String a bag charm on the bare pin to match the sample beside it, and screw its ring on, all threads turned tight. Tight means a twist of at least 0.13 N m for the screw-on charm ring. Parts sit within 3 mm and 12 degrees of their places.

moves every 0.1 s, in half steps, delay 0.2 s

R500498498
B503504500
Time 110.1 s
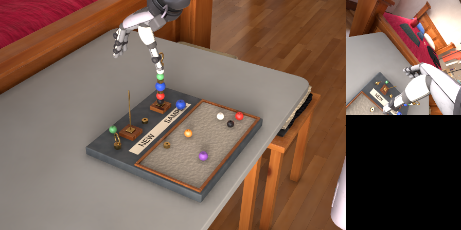C535 R484613460500600500416500554081t513490603i518589604m503590605r489590602e577548453

B512513500
B523524500
B532533500
B536538500
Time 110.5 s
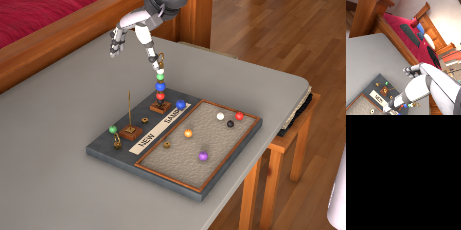C535 R479612459499600500416500554081t513490603i518589604m503590605r489590602e570548451

B536538500
B530532500
B520521500
B508509500
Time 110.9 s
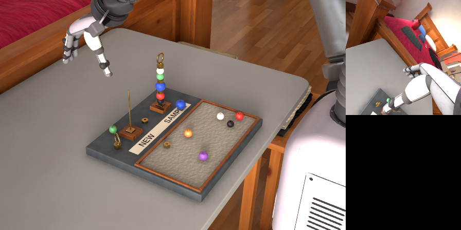C535 R454613453501600500416501554081t513490603i518589604m503590605r489590602e550548446

hold
hold
hold
hold
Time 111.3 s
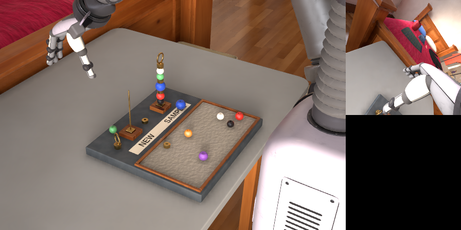C535 R455612453500600500416500554081t513490603i518589604m503590605r489590602e547548445

hold
hold
hold
Rm500499500
Ri498500500m500487500r500493501
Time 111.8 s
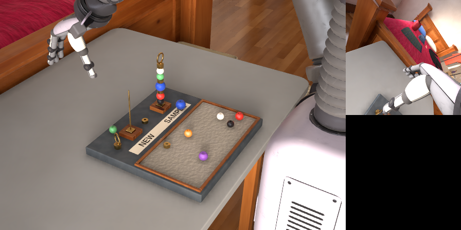C535 R454612453500600500416500554081t513490603i518589604m503590605r489590602e547548445

Ri497500500m500460488r500468497
Ri496500500m501454471r501447475
Ri497500500m502466461r502456458
Rm502485470r501478462
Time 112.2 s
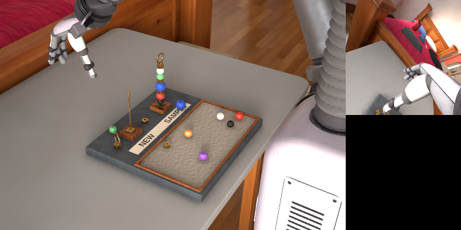C535 R454612453500600500416500554068t513490603i515589604m504551593r490555597e547548445

hold
Rm500499495r501499494
Rr501500495
R504502500500498500500t500508501i499493501r500501496
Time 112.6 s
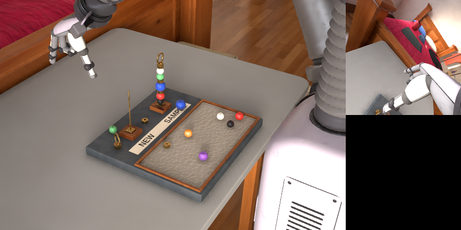C535 R454612453500600500416500554061t513489603i513589604m505536563r491533559e547548445

R512508505500496500500t500511498i499489497
R527518512498490502500t500512494i500487491
R545528521498480502500t500512488i500488487
R566542531494468502500t500511488i501490490
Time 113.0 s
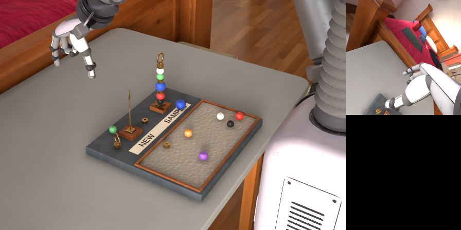C535 R456614454500600500415500552043t513501602i512576601m505537563r491534556e548549447

R583556538492454503500t501511492i501491495
R595566543488442503500t499502500i500499500m500500499
R595566545488434503500t500511497i501489497m500500497r500500498
R593566545486430501500t500502499i500497499m501500500r500499500
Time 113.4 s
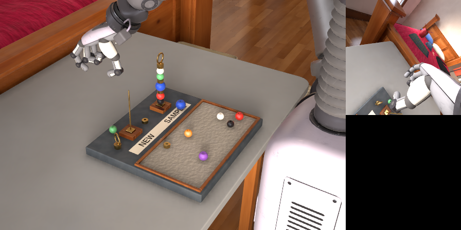C535 R469623460499600495404500529026t513513591i513565592m505537563r491534556e564556461

R589564543488426501500t501510497i502491497m500500499r500500499
R587562541486424499500t500498500i499503501m500500501r500500501
R585560540486424497500m500500501
R583558540486422495500
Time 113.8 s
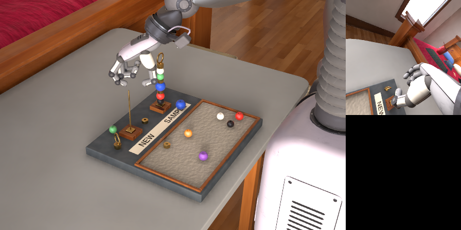C535 R488636469503599485402500480017t513519590i514560590m505537561r491534555e580580475

R581558540488422495500
R581558540488422493500
R583560540489424491500
R585560540491424491500
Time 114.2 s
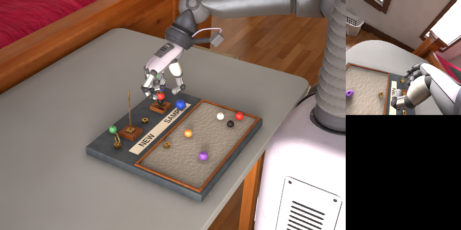C535 R501645475513597482418500443021t513516590i514563591m505537562r491534555e582590478

R587562541491426489500
R589564541493428489500
R593568543495432488500
R589564541497440490500e482522505
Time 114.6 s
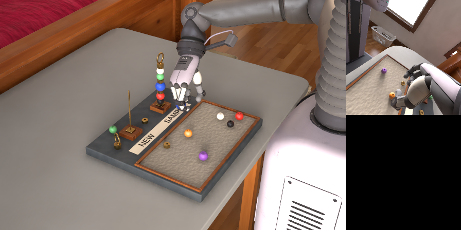C535 R517657482527595484451499413021t513516590i514563591m505537562r491534555e577593480

R580556536499452490500e488524505
R562544527501466492500
R543530517500478496500
R525516510500488498500
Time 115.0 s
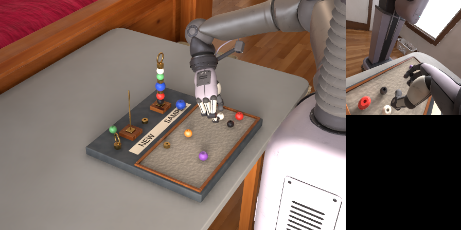C535 R532667489536593492481499402021t513516590i514563591m505537562r491534555e574597480

R512506505
hold
hold
hold
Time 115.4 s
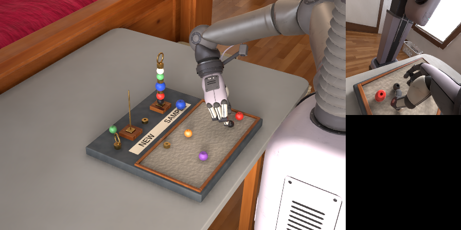C535 R535669491537593494486499401021t513516590i514563591m505537562r491534555e574598480

hold
hold
R498498496
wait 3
R504508498502500500500t501504500i501496500
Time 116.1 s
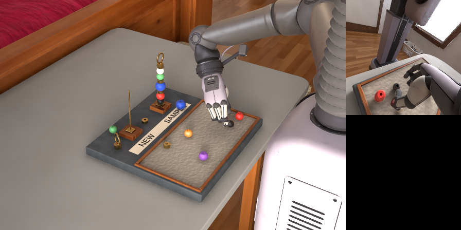C535 R535669491537593494486499401021t513516590i514563591m505537562r491534555e574598480

R508520501t501505500i501495500
R510528501
R506528500i500495500
R502518498t500502500i500496500
Rt500502500i500496500
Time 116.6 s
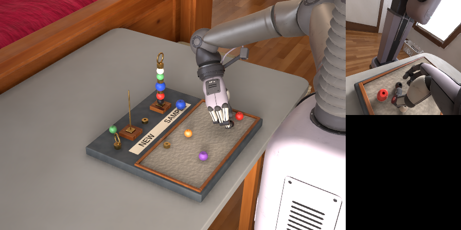C535 R536673491537593495486500401014t514520590i514558591m505537562r491534555e574599481

Rt500503500i500495500
Rt501503500
Rt501503500i501495500
Rt500501500i500499500
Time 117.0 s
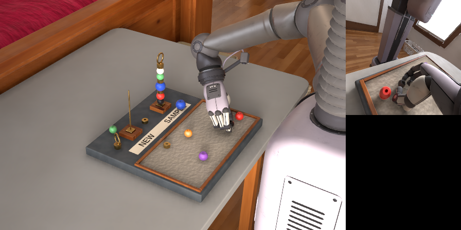C535 R536675491537593495486500401009t514523590i515552591m505537562r491534555e573599481

Rt500501499i501498499m500500499r500500499
R500498500t500503498i501497498m500500497r500500497
R500490500
R498480498t500504499i500496499m500500497
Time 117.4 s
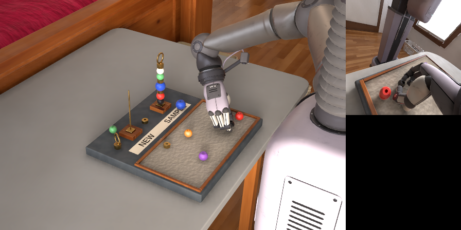C535 R536675491537593495486500401007t514524590i515551592m505537562r491534555e574599481

R488472497m500500497r500500498
R476468498500506498500i500495498r500500498
R456462499500520498500m500500497r500500498
R440458498500538500500r500500498
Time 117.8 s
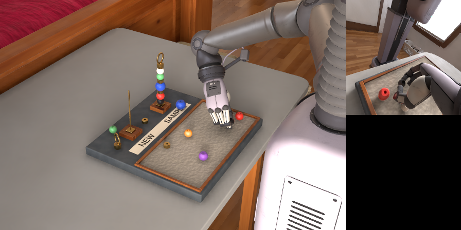C535 R535672491537593495486500401006t514525590i515550592m506537558r491534552e573598481

R428456495500556500500
R422456494500568500500
R422458494500576500500m500501499r500501499
R424460494500580500500
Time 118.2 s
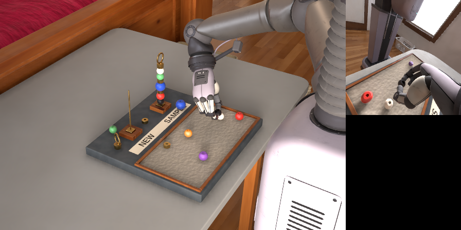C535 R525665490535593486462500407006t514525590i515550592m506537555r491534550e571596480

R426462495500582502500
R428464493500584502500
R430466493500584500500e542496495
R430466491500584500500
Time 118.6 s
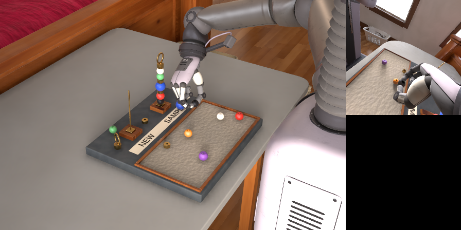C535 R511658489525593471423501436006t514525590i515550592m506538555r491535549e575594480

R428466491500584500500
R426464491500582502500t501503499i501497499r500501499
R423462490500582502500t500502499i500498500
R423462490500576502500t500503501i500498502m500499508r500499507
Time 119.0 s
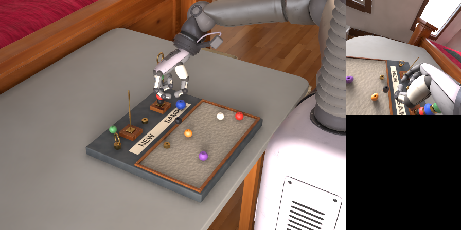C535 R498652488508593463402501482001t515528589i516546590m506538554r491535549e581592479

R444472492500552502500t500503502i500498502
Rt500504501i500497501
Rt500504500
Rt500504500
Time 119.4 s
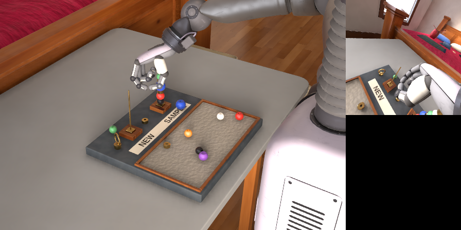C535 R485647487492593463403500522000t515531590i516544592m506537561r491534555e580585477

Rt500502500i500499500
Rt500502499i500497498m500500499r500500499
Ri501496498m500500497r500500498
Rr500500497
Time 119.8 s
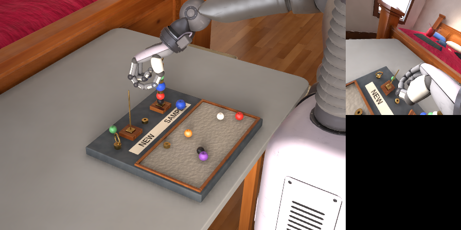C535 R485646487491593463403500523000t515534591i516543592m506537562r491534555e580585477

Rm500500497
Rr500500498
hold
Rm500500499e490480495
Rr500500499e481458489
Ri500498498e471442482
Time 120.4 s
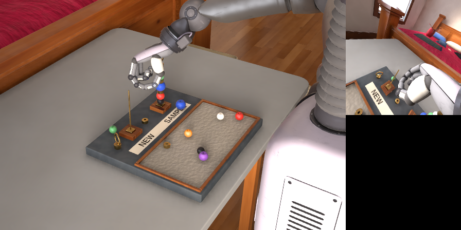C535 R485646487491593463403500523000t514533591i516542592m506537558r491534552e579585477

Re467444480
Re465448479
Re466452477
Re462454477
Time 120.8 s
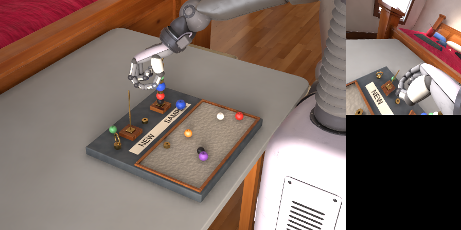C535 R485646487491593463403500523000t514533591i516542591m506537557r491534551e574575474

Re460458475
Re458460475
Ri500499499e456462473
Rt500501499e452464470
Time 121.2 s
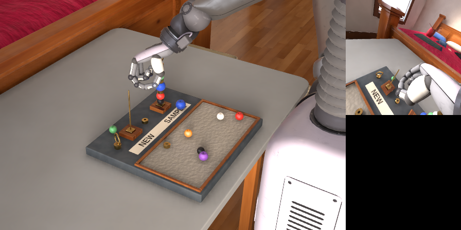C535 R485647487491593463403500523000t514533591i516542591m506537557r491534551e567567470

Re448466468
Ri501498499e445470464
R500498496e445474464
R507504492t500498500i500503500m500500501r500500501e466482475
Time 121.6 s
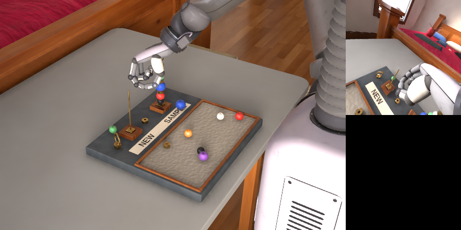C535 R485646487491593463403500523000t514533590i516543591m506537557r491534551e558561464

R515508487502504500500t500491501i499511501m500500503r500500503
R528516478506516498500t499487501i498516501m500500505r500500504
R536520473514532495500t500488501i498514500
R543522467523552490500i498507499r500500502
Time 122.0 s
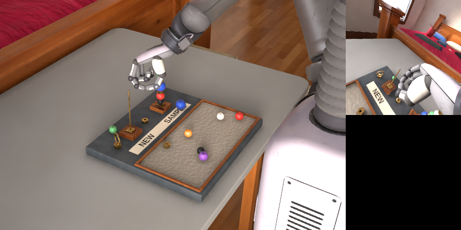C535 R487648486491593464403500525002t514528591i516549592m506537559r491534553e555558461

R543524463529568484500t500498499
R543524461530580478500e573510513
R541522463530584474500
R538520469528588470500e462500497
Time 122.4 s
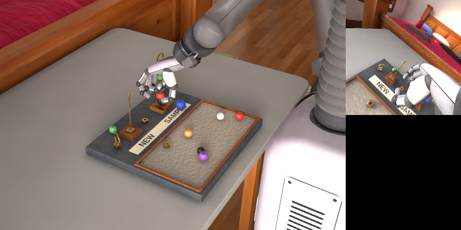C535 R493652481488597480416500555016t514519591i514559591m506537563r491534555e569556461

R534520472527588466500e407488479
R532520474521588461500e378486463
R530522476517588459500e371498458
R530522476509588459500
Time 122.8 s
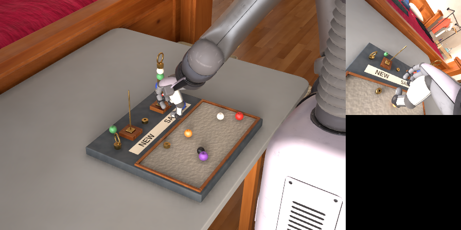C535 R501656476501600500456501590016t514520590i514559591m506537563r491534555e558555459

R530522476503588458500
R532522474497588458500
R534524474491588457500
R536526475485588461500
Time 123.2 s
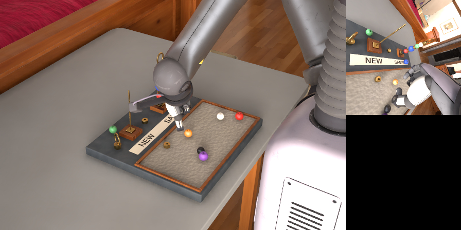C535 R507660472526596497509500600016t514520590i514559591m506537563r491534555e539559454

R540528475481586464500
R540526477480576470500
R538524479482562477500
R527518484487542485500
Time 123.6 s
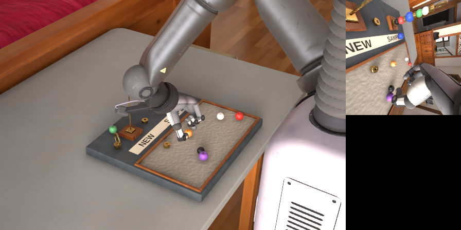C535 R514665467540587470559500581016t514520590i514559591m506537563r491534555e532570459

R519514487491526491500
R511506493496514496500
R506502494
hold
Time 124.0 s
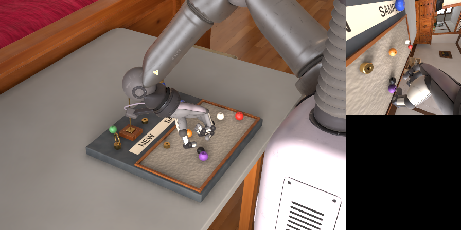C535 R518668464538580454577500563016t514520590i514559591m506537563r491534555e532575463

hold
hold
R498508500490496493500
R498518502485494489500
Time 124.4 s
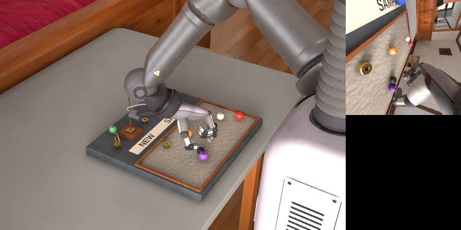C535 R519668463538580453578500562016t514520590i514559591m506537563r491534555e533575463

R498526502485496489500
R498528500
R498520498
R500514498
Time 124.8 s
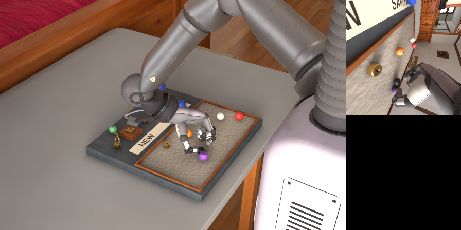C535 R519672464543574448577500564016t514520590i514559591m506537563r491534555e530581464

R500506498
hold
hold
hold
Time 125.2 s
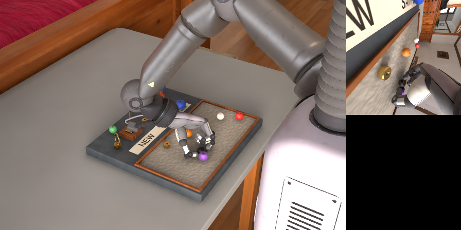C535 R519674464543574448577500564016t514520590i514559591m506537563r491534555e529582464

Rt501505500i501495500
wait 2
Ri500496500
Rt500501500i500496500
Rt500502500i500496500
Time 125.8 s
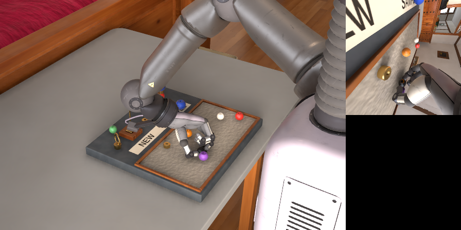C535 R519674464543574448577500564009t515524590i515555591m506537563r491534555e529582464

Rt500503500
Rt500500499i500499499
Rt500502498i501497498m500500497r500500498
hold
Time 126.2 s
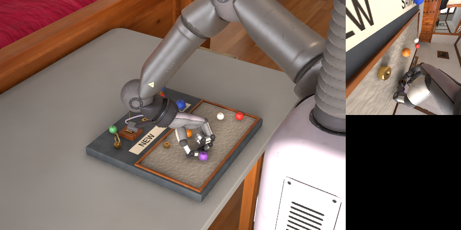C535 R519674464543574448577500564006t515525591i515552592m506537563r491534555e529582464

R500494498t500504499i500496499r500500497
R500484498m500500497
R498474500r500500498
R494466502502498502500t501504499i501496499m500500497r500500498
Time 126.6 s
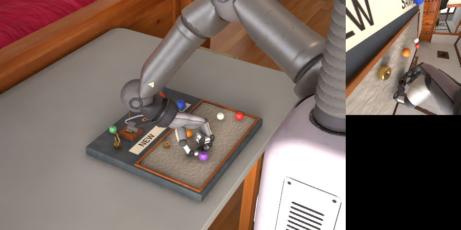C535 R519673464543574448577500564006t514526590i515551591m506537560r491534553e529582464

R484462505508490507500m500500497r500500498
R471456510515476513500
R461454513522462524500m500500498r500501498
R455456517528448532500e509430461
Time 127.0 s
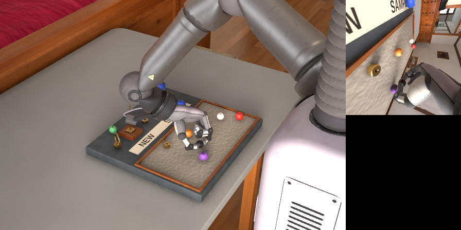C535 R517668465543576451575501566006t515526590i515551592m506537556r491534550e531577462

R453460517529440540500
R453464519529436546500
R454466519524436552500
R458470519520436554500
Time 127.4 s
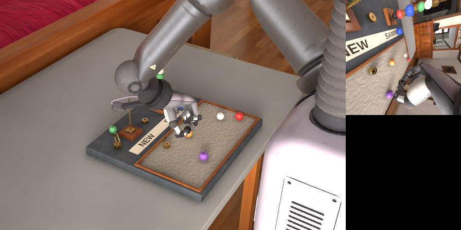C535 R509661469537590478550501586006t515526590i515551592m506537554r491535549e534564456

R460472519514434555500
R462472521508434557500
R460472521500432558500
R460474523494432558500
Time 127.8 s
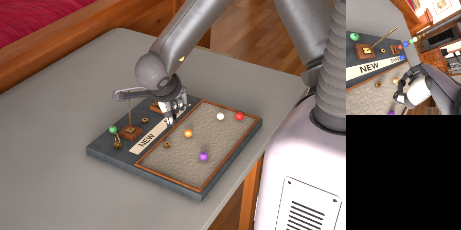C535 R500656474510599499512500599006t515526590i515551592m506537554r491535549e546555454

R460474523490434555500
R458474525486434555500
R454474529480434553500
R451472533476436548500
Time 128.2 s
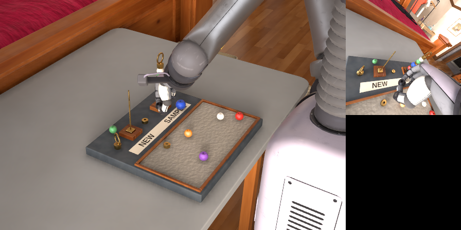C535 R492652478477597492471501596006t515526590i515551592m506537554r491535549e566558463

R453470533475442542500
R456470529477452534500
R462476523480464525500
R473482516487476515500
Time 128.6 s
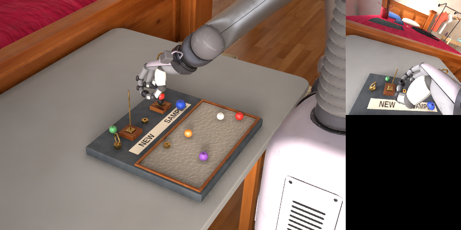C535 R483647483458584466438501578006t515526590i515551592m506537554r491535549e575566469

R481486509491486509500
hold
hold
hold
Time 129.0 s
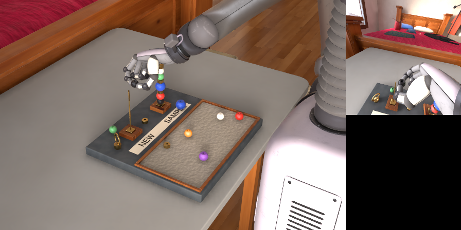C535 R479643486456577453427500568006t515526590i515551592m506537554r491535549e572567470

hold
R493500489494500494500
R485502483489500487500
R483504481489500485500
R487504485491500489500
